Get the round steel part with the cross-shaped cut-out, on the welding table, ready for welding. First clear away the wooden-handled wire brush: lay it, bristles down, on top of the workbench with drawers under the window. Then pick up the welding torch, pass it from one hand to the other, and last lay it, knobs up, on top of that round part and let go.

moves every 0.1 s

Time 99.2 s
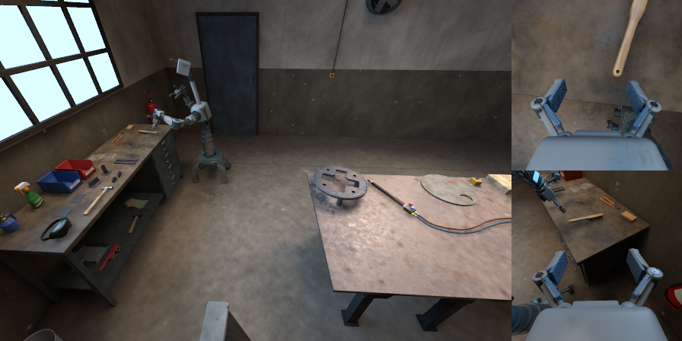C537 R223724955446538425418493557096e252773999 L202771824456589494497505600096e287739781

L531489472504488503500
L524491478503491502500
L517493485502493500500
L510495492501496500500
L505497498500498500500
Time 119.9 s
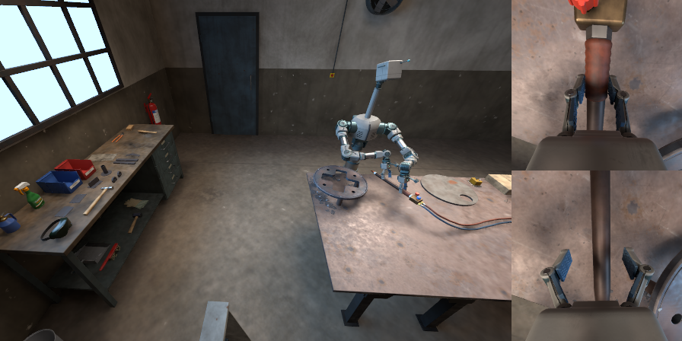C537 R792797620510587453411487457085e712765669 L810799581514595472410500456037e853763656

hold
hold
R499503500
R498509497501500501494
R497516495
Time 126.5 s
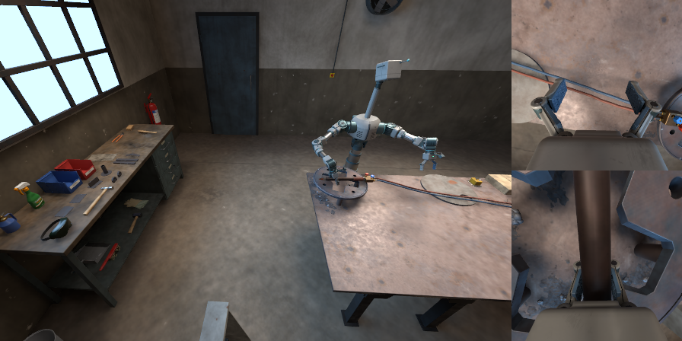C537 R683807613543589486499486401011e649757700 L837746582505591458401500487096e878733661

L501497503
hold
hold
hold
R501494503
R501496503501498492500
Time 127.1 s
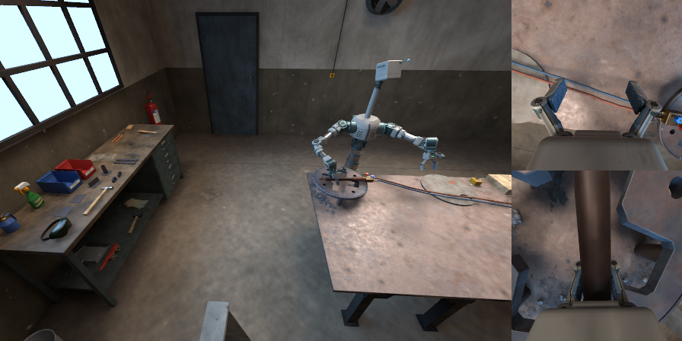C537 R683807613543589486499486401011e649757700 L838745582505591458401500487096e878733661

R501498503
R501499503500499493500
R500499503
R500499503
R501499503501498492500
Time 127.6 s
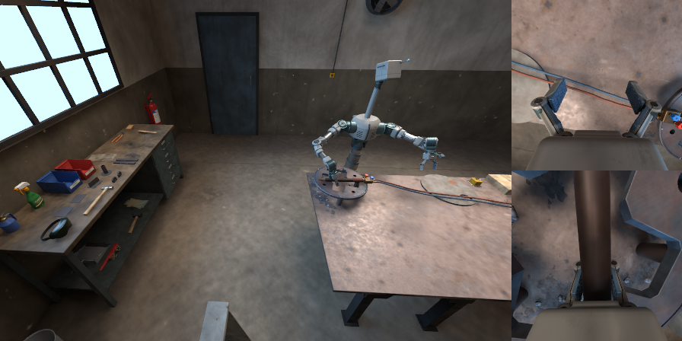C537 R682810613542590486499485401011e650758700 L838745582505591458401500487096e878733661

R501499503
R501499503
R501500503
R501500503
R499495502500501497500
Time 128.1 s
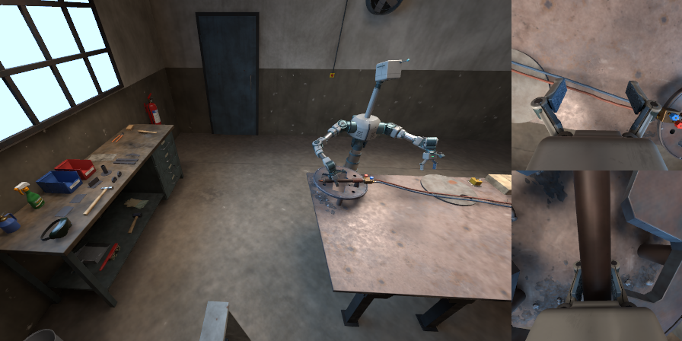C537 R683811613543589487500486401011e651758700 L838745582505591458401499487096e878733661

hold
hold
hold
hold
hold
R499494502500501497500
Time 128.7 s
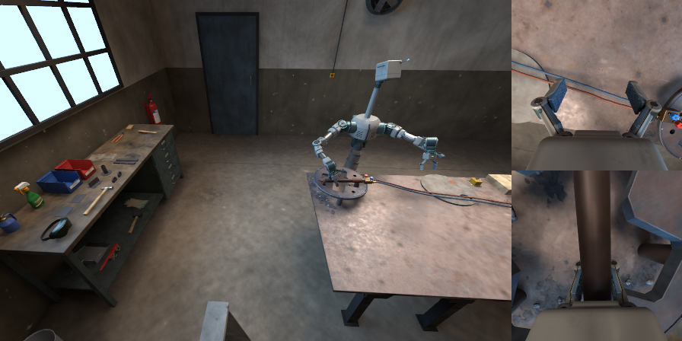C537 R682811613542590487499486401011e651758700 L838745582505591458401500487096e878733661

hold
hold
hold
R500496501499501496500
R501499501499499499534
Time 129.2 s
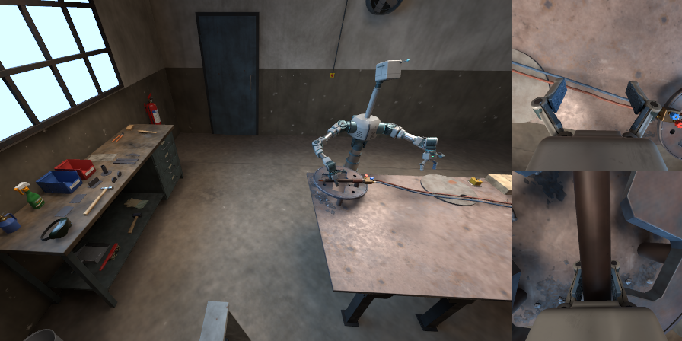C537 R682811613542590486498486401011e650758700 L838745582505591458401500487096e878733661

hold
hold
hold
R500500502
hold
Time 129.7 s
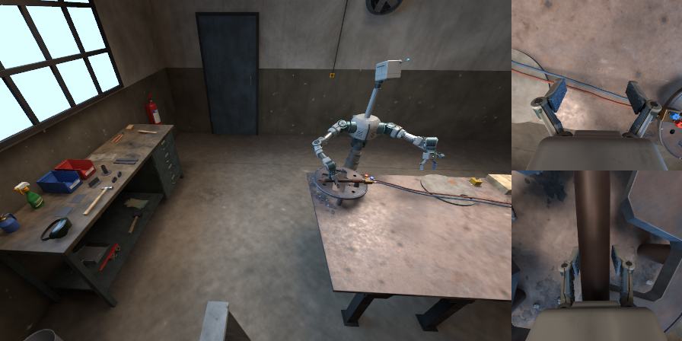C537 R682811613543589487499485401050e651758700 L838745582505591458401500487096e878733661

R500495501
R501485501
R501473501
R500461501
R501452503500500500520
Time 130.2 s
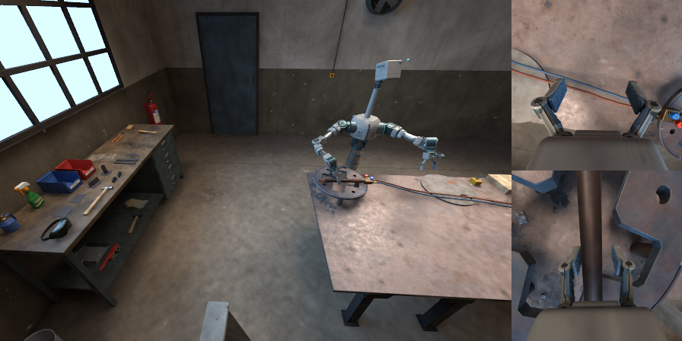C537 R682798613543589486499485401051e649755700 L837745582505591458401500487096e878733661

R502448505
R502450510500504500540
R502455517501510500529
R503459524501515499500
R504461527500516499500
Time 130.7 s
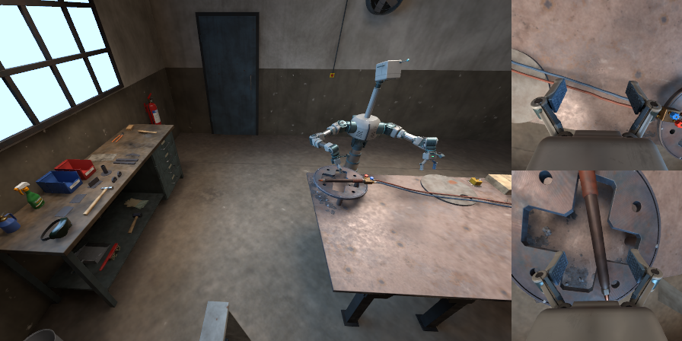C537 R683774621540589479482485403096e643746706 L838745582505591458401500487096e878733661

R504467524500514499500
R503476518501510499500
R502485511501506499500
R501493505
R501497502500501500500
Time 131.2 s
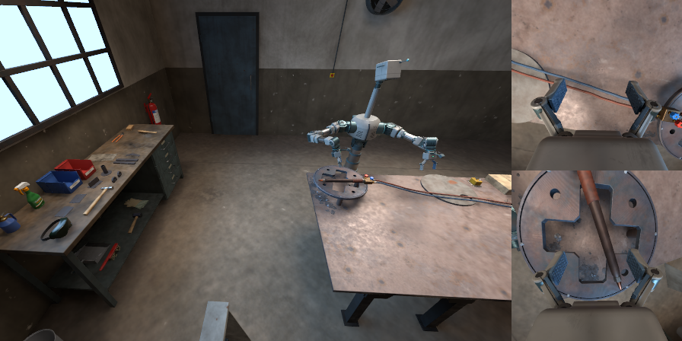C537 R684765627537589474469486406096e638742713 L837745582505591458401500487096e878733661

hold
hold
hold
hold
hold
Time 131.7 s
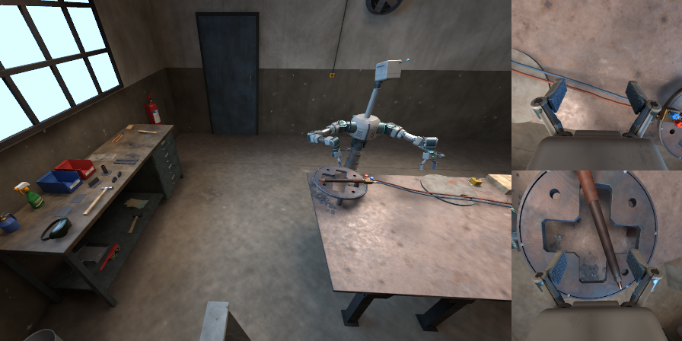C537 R684765627537589474469486406096e638741713 L837745582505591458401500487096e878733661

hold
hold
hold
hold
hold
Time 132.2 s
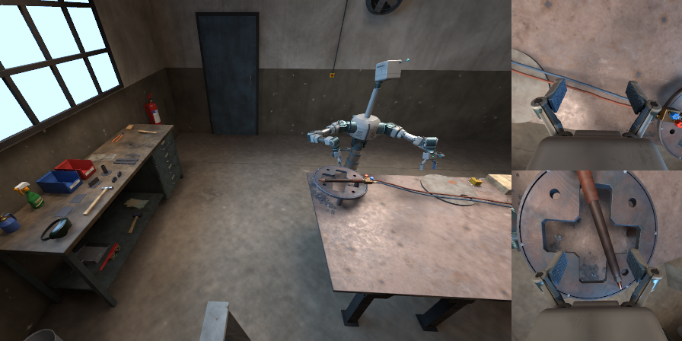C537 R684765627537589474469486406096e638741713 L837745582505591458401500487096e878733661

done
